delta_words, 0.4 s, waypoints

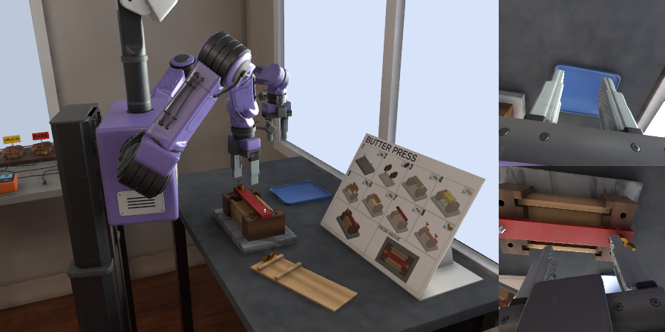R -28 495 1309, 0 100 1, -62 0 79, 68. L 83 470 1636, 0 100 0, 93 0 36, 44. Base. Camera 651, -1 33 94, 100 3 0

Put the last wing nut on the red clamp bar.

R right 20 down 16 near 77 ccw 34 L right 0
